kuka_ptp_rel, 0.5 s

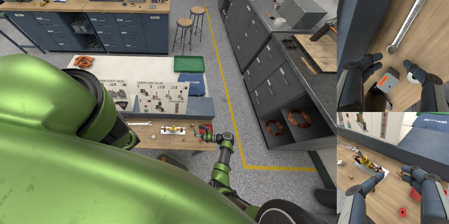R joints 2 -2 78 60 -100 2, 451 -37 946, 39 72 -57, 88 -48 0, 36, tips 0 -27 146, 12 26 147, -12 26 146. L joints 70 5 72 -4 -107 -18, 218 562 861, 18 10 -98, -57 -80 -18, 45, tips 0 31 145, 12 -30 146, -12 -31 147. Torso joints 832. Base. Head 29 63. Camera 88 32 1818, 40 22 -89, 48 -88 0

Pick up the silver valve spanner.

R: GRIP(36.4)
L: PTP_REL {A1 -6.99, A2 6.43, A3 -11.77, A4 -11.58, A5 0.88, A6 -7.53}
L: GRIP(44.9)
